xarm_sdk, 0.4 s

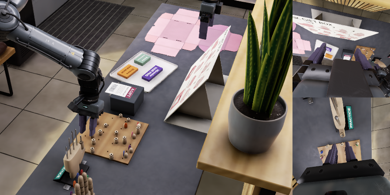R 283 -503 136, 0 -22 -97, -100 0 -1, 27. L 575 -54 376, 0 0 -100, 0 -100 0, 94. Base. Camera 821 -1441 1163, -25 73 -63, 94 35 3
right.set_servo_cartesian([283.0, -503.5, 136.3, -179.7, -12.9, -90.3])
right.set_gripper_position(245)
left.set_servo_cartesian([575.1, -54.1, 376.5, -180.0, 0.0, 0.0])
left.set_gripper_position(850)
base.move(0.0, 0.0, 0.0)

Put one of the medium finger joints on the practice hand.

right.set_servo_cartesian([287.3, -486.3, 78.1, -179.7, -20.2, -89.9])
left.set_servo_cartesian([575.2, -54.0, 376.6, -180.0, 0.0, 0.0])
